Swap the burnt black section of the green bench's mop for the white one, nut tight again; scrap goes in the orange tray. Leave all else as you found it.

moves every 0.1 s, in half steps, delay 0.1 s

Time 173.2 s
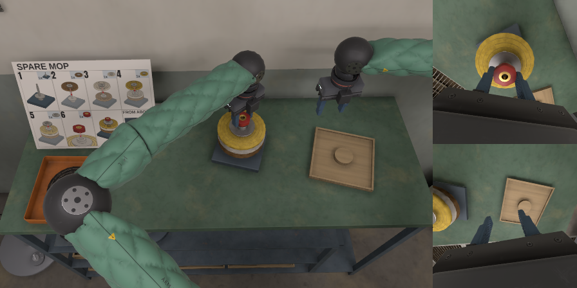C558 R581704406500600500599500515056e704641376 L518713404500600500585500553044e436648307

L498498498500616500500e495540520
L498498498500616500500
L498498498500614500500e498536518
L498498498500616500500
L498498498500614500500e500534516
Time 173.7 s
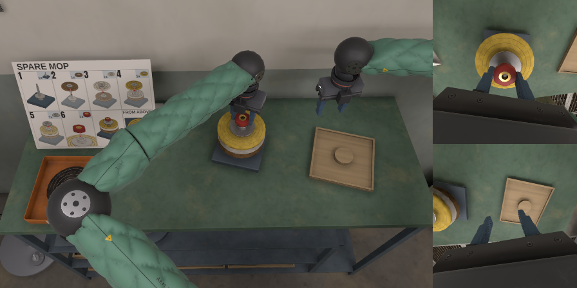C558 R581704406500600500599500515056e704641376 L518713404500600500588500453044e433657309

L498498498500616500500
L498498498500614502500e502536518
L498498498500614502500e502532516
L498498498500616500500
L496498497500614500500e502528514
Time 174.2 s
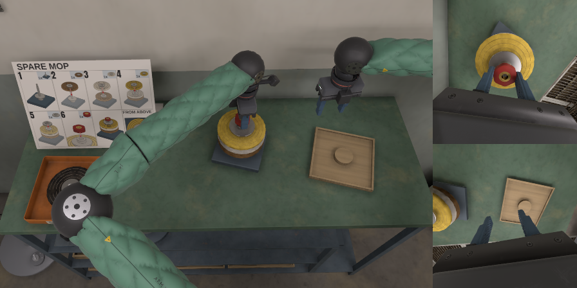C558 R581704406500600500599500515056e704641376 L518713404500600500503500400044e432665311

L496498497500616502500
L498498498500616500500e502530514
L498498500500614500500
L498498500500614500500e502528512
L498498500500612500500
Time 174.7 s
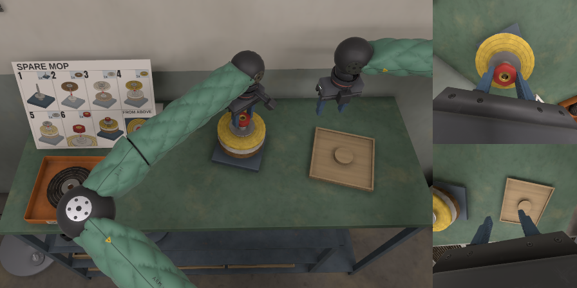C558 R581704406500600500599500515056e704641376 L518713404500600500415500448044e431671313

L498498500500606500500e504524513
L498498500500596500500
L498498500500568500500
L498498500500534500500e503508506
hold
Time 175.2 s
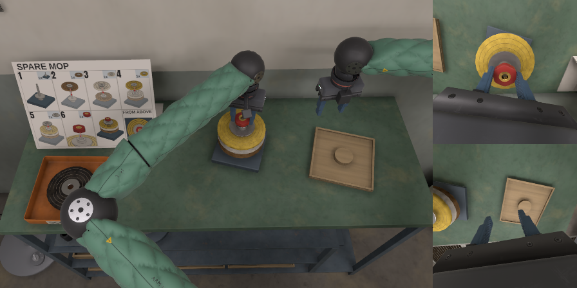C558 R581704406500600500599500515056e704641376 L518713404500600500403500525044e431676314

hold
hold
L498498500500500500513
hold
hold
hold
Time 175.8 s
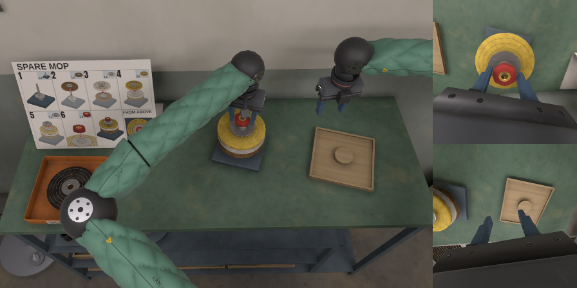C558 R581704406500600500599500515056e704641376 L517713404500600500404500526057e431676314

L501496496502480500500
L501496496502448500500
L499496496500420500500e506492503
L499498496500400500500
L500496498500388500500e506484501
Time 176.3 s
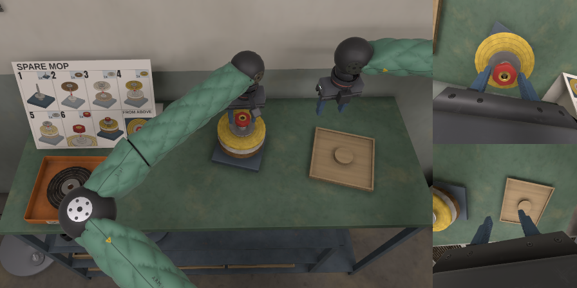C558 R581704406500600500599500515056e704641376 L517713404500600500401500484057e431674314

L500496498500386500500
L500496498500386500500e508482503
L498498498500388500500
L498496498502386500500e506482501
L499498496500386500500
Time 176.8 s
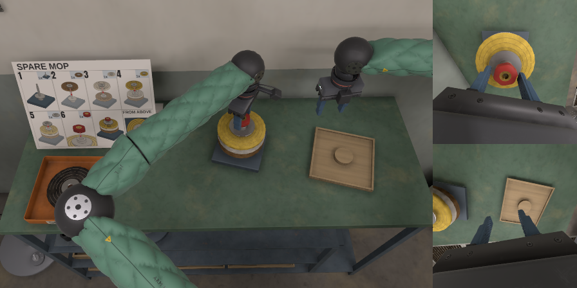C558 R581704406500600500599500515056e704641376 L517713404500600500464500407057e432668312

L501496496500386500500e508482501
L498496498500384500500
L498496498500386500500e510478501
L498498498500384500500
L500496498502386500500e510478501
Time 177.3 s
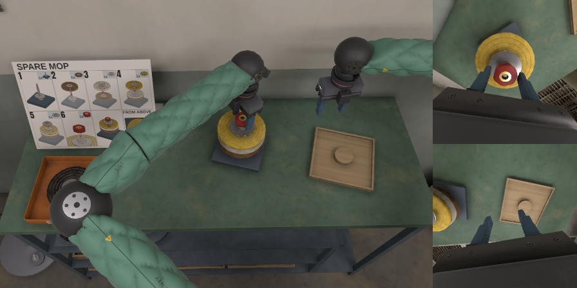C558 R581704406500600500599500515056e704641376 L517713404500600500562500422057e433662311

L498498498500386500500
L499496496500386500500e512474500
L499498496500386500500
L500494498502384500500e514472500
L498496498500386500500
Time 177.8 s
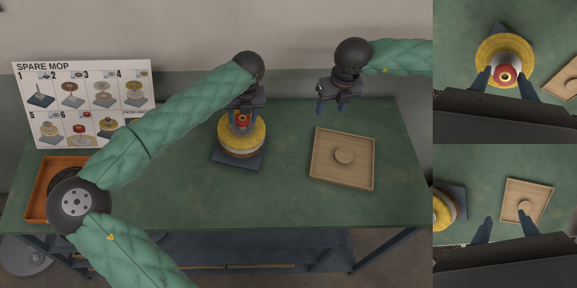C558 R581704406500600500599500515056e704641376 L518713404500600500599500515057e435654309

L498496498500388500500e514476502
L498498498500384500500
L500496498502384500500e518470500
L501498496502388500500
L501496496502394500500e520472501
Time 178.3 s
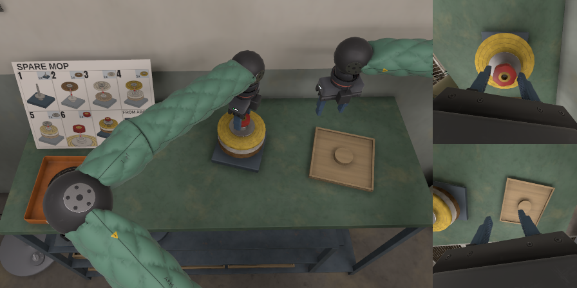C558 R581704406500600500599500515056e704641376 L517713404500600500536500593057e438645307

L498496498500406500500
L498496498500432498500e514484504
L498498498500466500500
hold
hold
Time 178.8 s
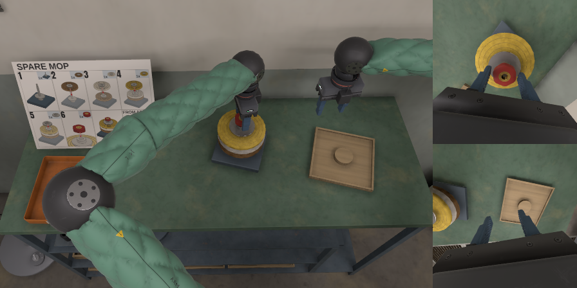C558 R581704406500600500599500515056e704641376 L517713404500600500477500597057e441637305

L498496498500500498460
L498496498500500500460
L498496498502500500460
L500496498502502500490
L498498498500518500490
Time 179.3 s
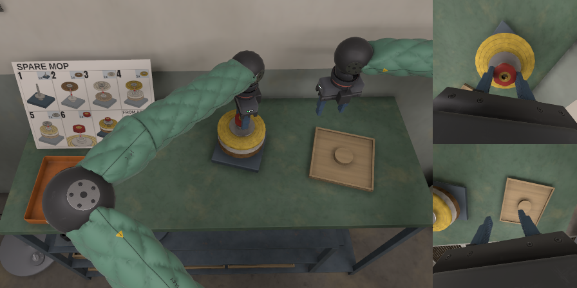C558 R581704406500600500599500515056e704641376 L517713404500600500477500597044e441638305

L498498498502550500490
L498498498502580500500e490536517
L500498498500602500500
L500498498500612500500e489544519
L500498498500616498500
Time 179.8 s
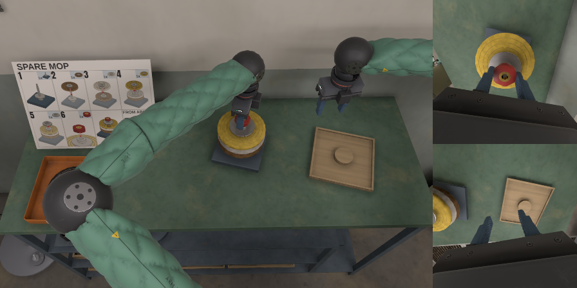C558 R581704406500600500599500515056e704641376 L517713404500600500538501593044e438643306

L498498498500616498500e490544517
L498498498500616500500
L498498498500614500500e492542517
L498498498500616498500
L498498498500614500500e496540518
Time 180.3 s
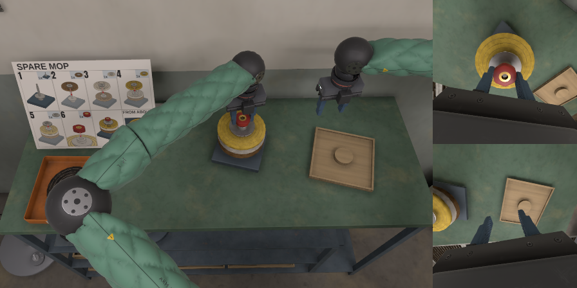C558 R581704406500600500599500515056e704641376 L518713404500600500599500513044e435652308

L498498498500614500500
L498498498498616500500e498536516
L498496498498616500500
L498498498498614500500e498536516
L498496498498614500500
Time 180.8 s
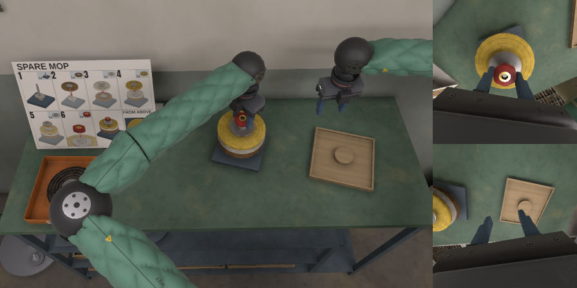C558 R581704406500600500599500515056e704641376 L518713404500600500561500421044e433661310

L498496498498614500500e500532514
L496496497498616500500
L496496497500616500500e502528514
L496496497500614500500
L498496498500616502500e504526515
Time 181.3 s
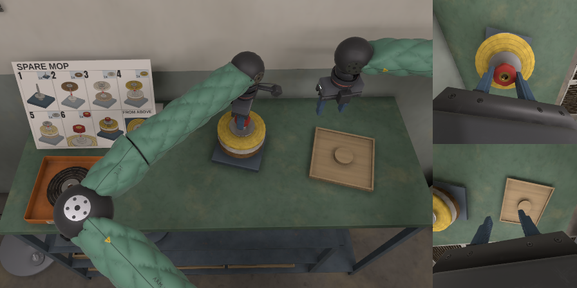C558 R581704406500600500599500515056e704641376 L518713404500600500463500407044e431668312

L498496500500616502500
L498496500500614502500e504528515
L498496500500616502500e504522513
L498496500500608502500
L498496500500594502500
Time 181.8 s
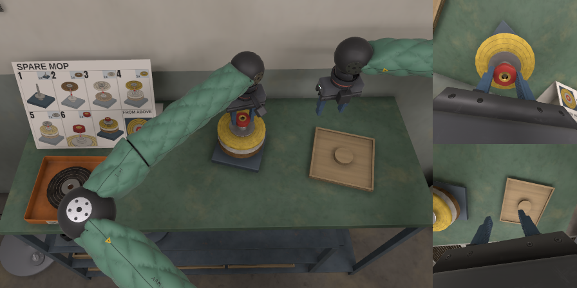C558 R581704406500600500599500515056e704641376 L518713404500600500401500486044e431674313

L498496500500568500500e505516511
L498496500500532500500
hold
hold
hold
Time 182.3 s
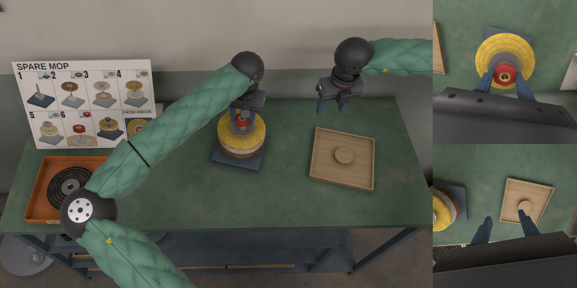C558 R581704406500600500599500515056e704641376 L518713404500600500403500526044e431676314

L498496500500500500513
hold
hold
hold
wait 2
L501498496502482502500
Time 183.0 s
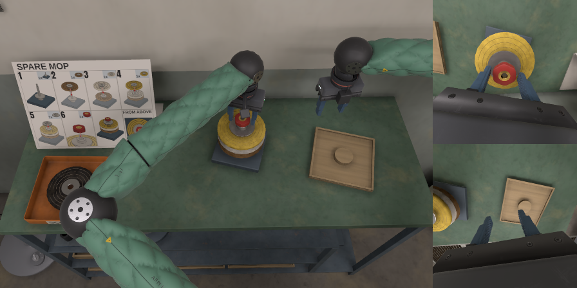C558 R581704406500600500599500515056e704641376 L517713405500600500403500526057e431676314

L501498496502450502500
L498496498500418500500e506490503
L498496498500400498500
L498496498500388500500e504488501
L501498496500384500500
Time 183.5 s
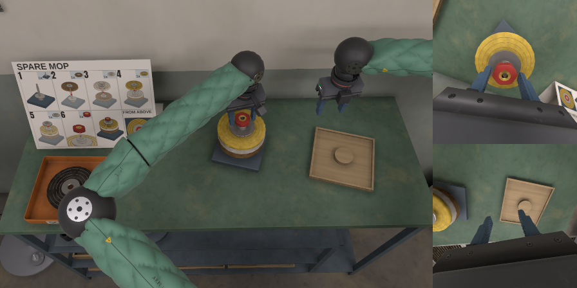C558 R581704406500600500599500515056e704641376 L517713404500600500406500465057e431673314

L501496496500384500500e506482501
L498498498500384500500
L498496498500386500500e508480501
L500498498500384500500
L500496498500384500500e508482501
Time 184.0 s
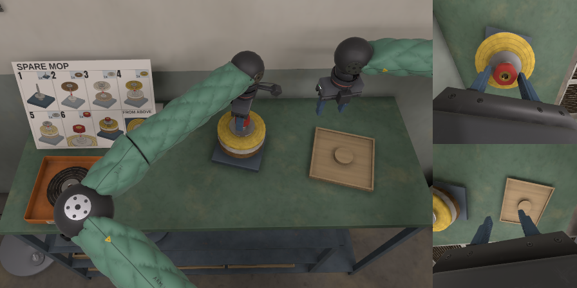C558 R581704406500600500599500515056e704641376 L517713404500600500483500401057e432668312

L498496498500384500500
L499496496500384500500e508476499
L499498496500384500500
L498496498502386500500
L498498498500386500500e510480501
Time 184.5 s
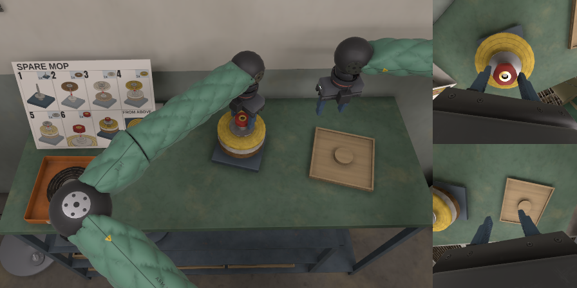C558 R581704406500600500599500515056e704641376 L518713404500600500577500436057e433660310

L498496498500384500500
L498496498500386500500e514476502
L500498498500386500500
L501496496500386500500e514474502
L498496498500386500500
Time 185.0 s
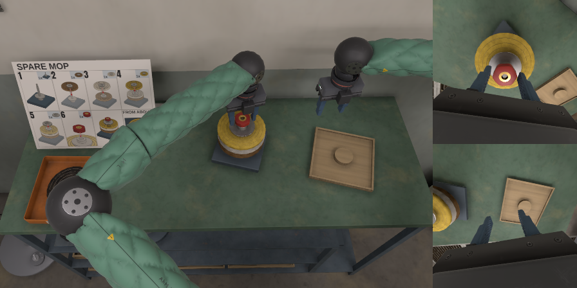C558 R581704406500600500599500515056e704641376 L518713404500600499594500535057e435653309

L498496498502386500500e516472500
L498498498502386500500
L501496496500386500500e520470501
L501496496500392500500
L498496498500404500500e518474502
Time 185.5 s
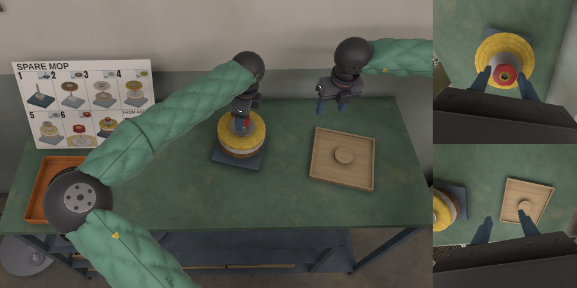C558 R581704406500600500599500515056e704641376 L518713404500600500517500599057e438644306

L498498498500432500500
L498498498502466500500
hold
L498498498500500500500
L498496498500500500460
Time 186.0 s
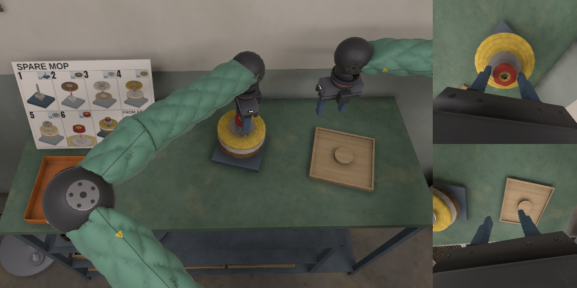C558 R581704406500600500599500515056e704641376 L517713404500600500477500597057e441638305

L498496498500500500460
L499496496500500500460
L498498498500500498460
L498498498500500500490
L498498498500500500490
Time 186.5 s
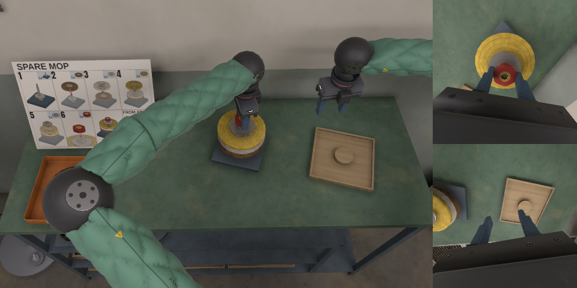C558 R581704406500600500599500515056e704641376 L517713404500600500477500597044e440639305

L500498498500518500490
L500498498500550500500e496526516
L500498498500582500500
L498498498500602500500e489542519
L498498498500614500500
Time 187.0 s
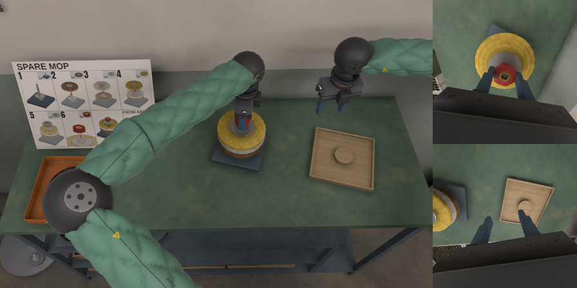C558 R581704406500600500599500515056e704641376 L517713404500600500518500598044e439642306

L498498498500616500500e489544519
L498498498500616500500
L500498498500614500500e492542517
L498498498500612500500
L498498498500616500500e496540518
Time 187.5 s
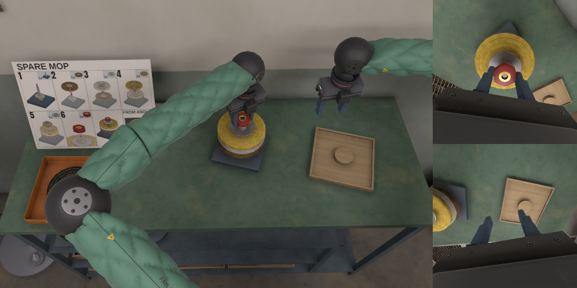C558 R581704406500600500599500515056e704641376 L518713404500600500594500533044e435651308

L498498498498614500500
L498498498498614500500e498536516
L498498498500616500500
L498498498500616500500e498536516
L498498498500614500500
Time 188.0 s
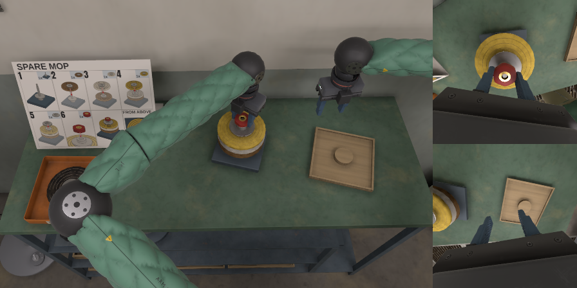C558 R581704406500600500599500515056e704641376 L518713404500600500576500435044e433660310

L498498498500614500500e502530516
L498498498500618500500
L498498498500614500500e502534516
L496498497500616500500e502530514
L498498498500614500500
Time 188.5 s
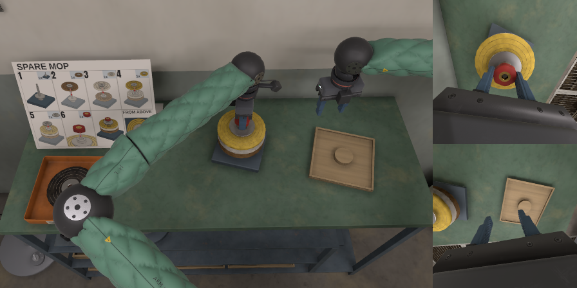C558 R581704406500600500599500515056e704641376 L518714404500600500482500402044e432667312

L498498498500614500500e502532514
L498498500500618500500
L498498500500616500500e506524515
L498498500500614500500
L498498500500608500500
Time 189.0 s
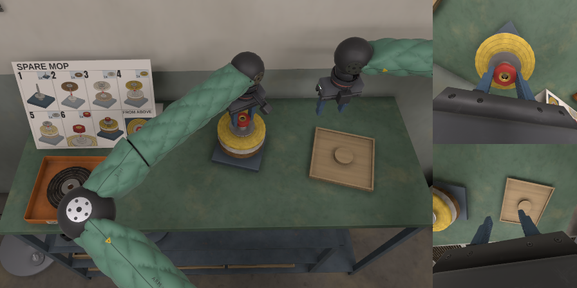C558 R581704406500600500599500515056e704641376 L518714404500600500406500466044e431673313

L498498500500596500500e504524513
L498498500500568500500
L498498500500532500500
hold
hold
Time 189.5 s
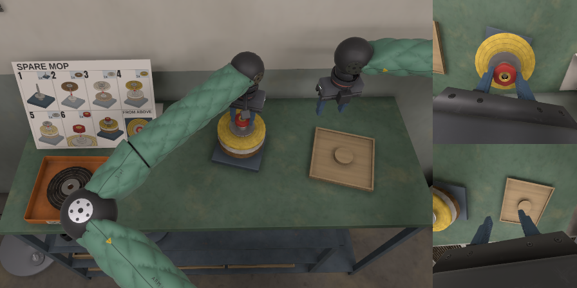C558 R581704406500600500599500515056e704641376 L518714404500600500403500526044e431677314

L498496500500500500513
hold
hold
hold
L501498496500494500500
L501496496500466500500
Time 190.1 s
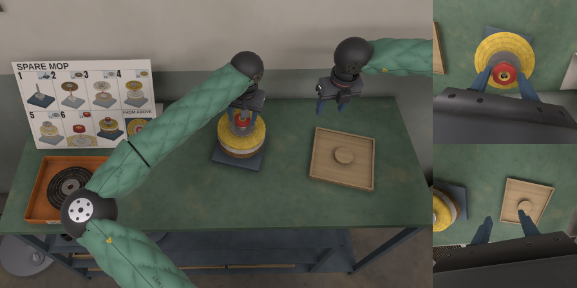C558 R581704406500600500599500515056e704641376 L517714405500600500403500526057e431677314

L501496496500434500500e506490503
L498496498500406500500
L498496498502392500500e506482501
L500498498500388500500
L499498496500384500500e508484503
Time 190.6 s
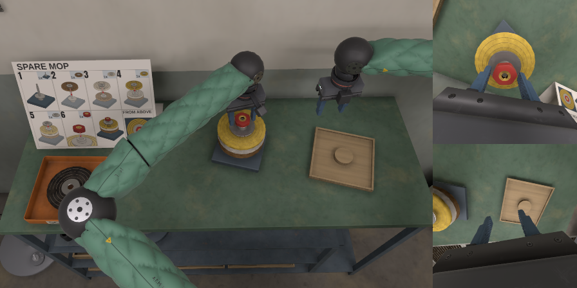C558 R581704406500600500599500515056e704641376 L517714405500600500406500465057e431673313

L499498496500384500500
L498496498500384500500e508484503
L500496498500386500500
L500496498500384500500e510480503
L499498496500384500500
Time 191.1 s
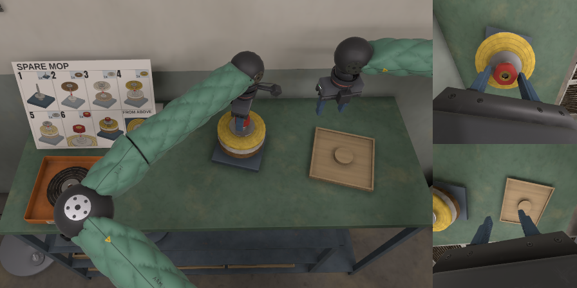C558 R581704406500600500599500515056e704641376 L517713404500600500484500401057e432667312

L498496498500386500500e508480501
L498498498500388500500
L500496498500386500500e510478501
L499498496500384500500
L498496498500384500500e512478502
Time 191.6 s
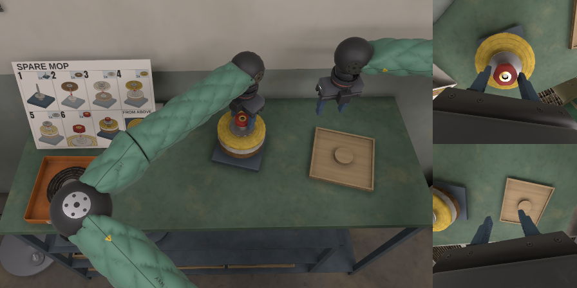C558 R581704406500600500599500515056e704641376 L518714404500600500577500436057e433660310

L498496498500384500500
L498496498500384500500e512476502
L498498498502384500500
L501496496502388500500e514474502
L501498496500386500500
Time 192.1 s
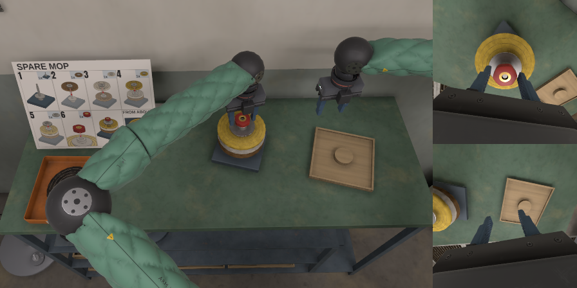C558 R581704406500600500599500515056e704641376 L517714404500600500594500535057e435653309

L498496498500386500500e518472502
L498496498500384500500
L498496498500390500500e518472500
L499498496500398500500
L498496498502414500500e518478502
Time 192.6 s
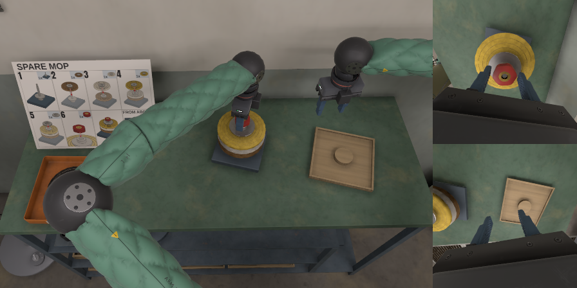C558 R581704406500600500599500515056e704641376 L518714404500600499518501598057e438643307

L500496498502450500500
hold
L498498498500498500500
L498498498500500500460
L499498496500500500460
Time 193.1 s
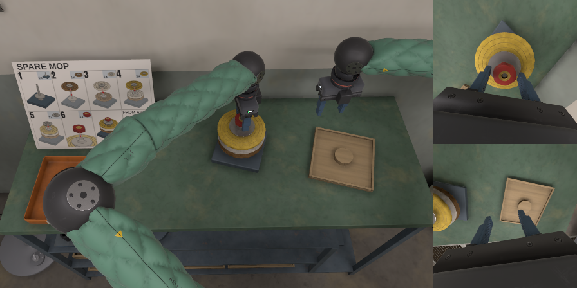C558 R581704406500600500599500515056e704641376 L518714404500600500477500597057e440639305

L501498496500500500460
L498498498500500500460
L498496498500500498490
L498496498500500498490
L498496498500506500490
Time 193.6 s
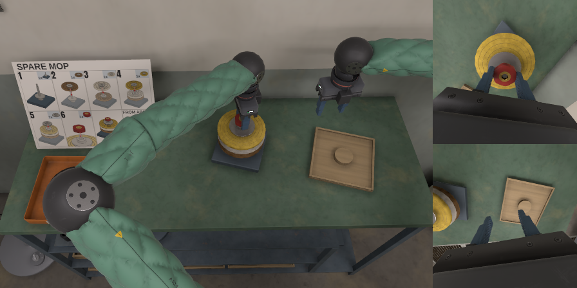C558 R581704406500600500599500515056e704641376 L517714404500600500477500597045e440639305

L498498498500534500500
L500498498500566500500e494530517
L498498498500594500500
L500498498500608500500e489542519
L498498498500614500500
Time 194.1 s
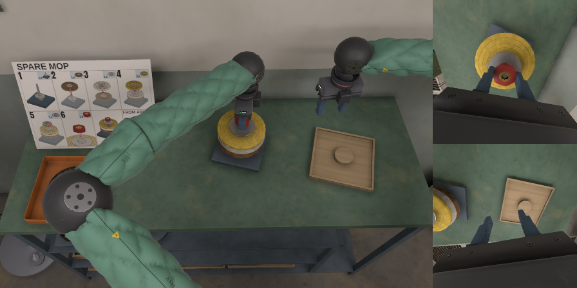C558 R581704406500600500599500515056e704641376 L517714404500600500519500598045e438644306

L500498498500616500500e490544517
L498498498500614500500
L498498498500616500500e494540517
L498498498500616500500
L498498498500616500500e496538516
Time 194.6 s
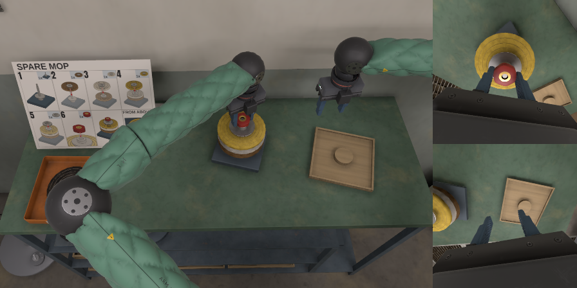C558 R581704406500600500599500515056e704641376 L518714404500600500594500534045e435653309

L498498498500616500500
L498498498500614500500e498536516
L498498498500614500500
L498498498498614500500e500534516
L498498498498614500500
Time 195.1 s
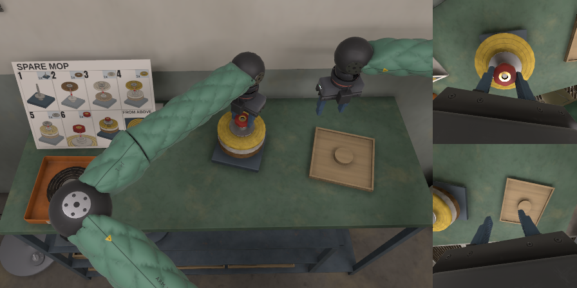C558 R581704406500600500599500515056e704641376 L518714404500600500576500435045e433661310

L498498498500614500500e500532514
L498496498500614500500
L498496498498616500500e502528514
L498496498498614500500
L498496498500614500500e504526515
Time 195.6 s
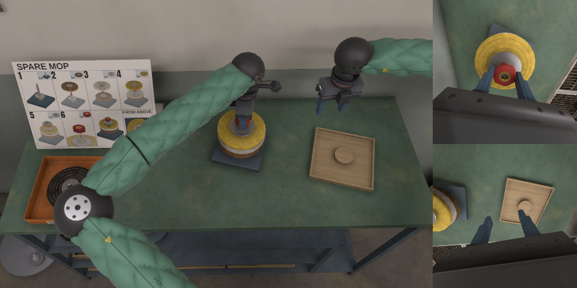C558 R581704406500600500599500515056e704641376 L518714404500600500482500402045e431668312

L498496498500614500500
L498496498500616500500e504528515
L498496500500616500500
L498496500500612500500e504524513
L498496500500604500500
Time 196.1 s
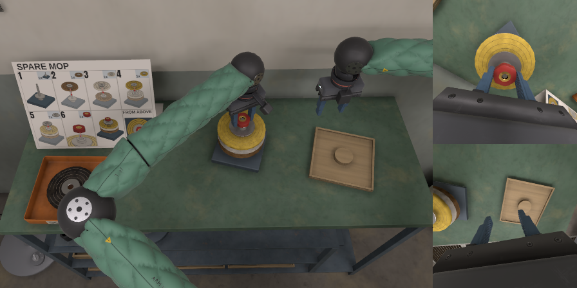C558 R581704406500600500599500515056e704641376 L518714404500600500406500465045e431674314

L498496500500588500500
L498496500500566500500e505512509
L498498498500548500460
L499498496502528500490
L497498495502516500490
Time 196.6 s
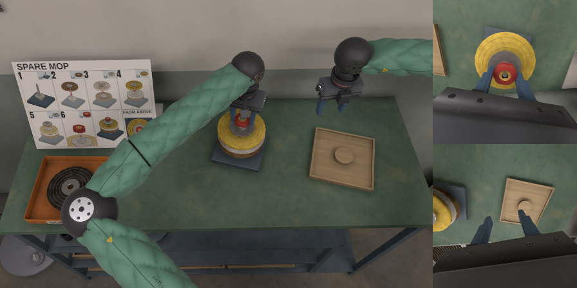C558 R581704406500600500599500515056e704641376 L518714405500600499405500532046e431677315

L497496495500508500490
hold
hold
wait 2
L498498498500502500521
hold
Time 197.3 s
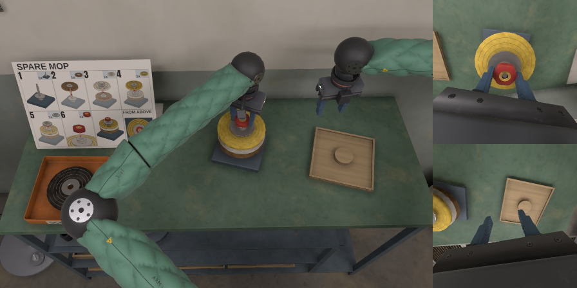C558 R581704406500600500599500515056e704641376 L518714404500600500407500538045e431677314

hold
hold
L501490496
L501478496
L501458496
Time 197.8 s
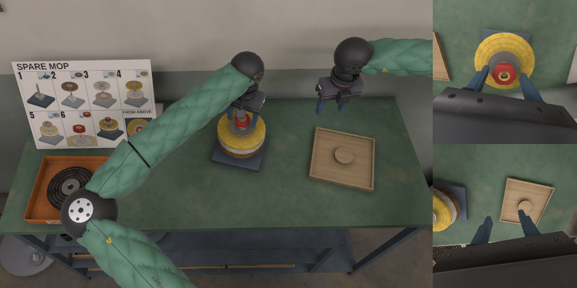C558 R581704406500600500599500515056e704641376 L517713404500600500408500538066e431677314

L500434498
L498414498e515464506
L498406498e518456504
L498406498
L501418496
